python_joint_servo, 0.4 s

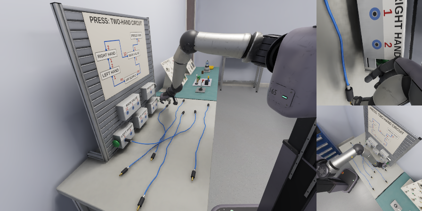R joints 106 20 -32 89 -1 25 -13, 445 -537 47, -15 -54 -83, 96 -27 0, 18, tips 13 18 105, 13 61 105, 6 37 62, -8 34 55. Torso joints 824. Base. Camera 437 380 479, 6 -90 -44, -100 -3 -8
arm.servo_j([1.846, 0.344, -0.558, 1.545, -0.017, 0.438, -0.223])
arm.gripper.move(0.018)
arm.move_thumb(0.013, 0.018, 0.105)
arm.move_index(0.013, 0.061, 0.105)
arm.move_middle(0.006, 0.037, 0.062)
arm.move_ring(-0.008, 0.034, 0.055)
torso.move(0.824)
base.move(0.000, 0.000, 0.000)

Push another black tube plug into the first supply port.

arm.servo_j([1.678, 0.297, -0.603, 1.390, 0.220, 0.311, -0.175])
arm.gripper.move(0.004)
arm.move_thumb(0.014, 0.031, 0.102)
arm.move_index(0.014, 0.050, 0.103)
arm.move_middle(0.005, 0.037, 0.061)
arm.move_ring(-0.008, 0.034, 0.053)
